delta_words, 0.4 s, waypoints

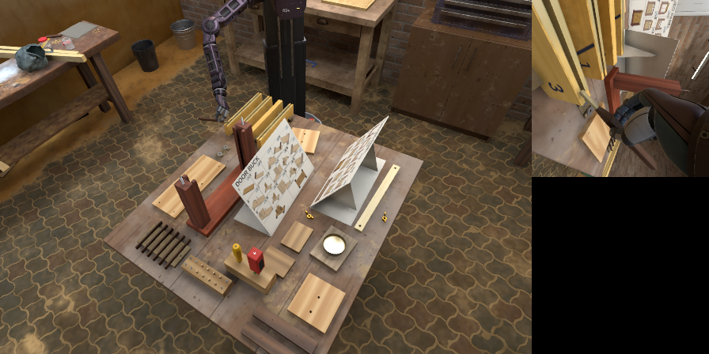R -328 1100 1312, -51 63 -59, 75 -2 -66, 9, tips 12 29 104, 20 50 105, 5 51 105, -8 35 48, -16 30 49. Base. Camera 1232, -6 77 64, 100 8 0

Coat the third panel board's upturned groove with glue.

R right 40 away 50 cw 1 close 9t502516494i499492497m500491496r500499501l501500500 B500500500
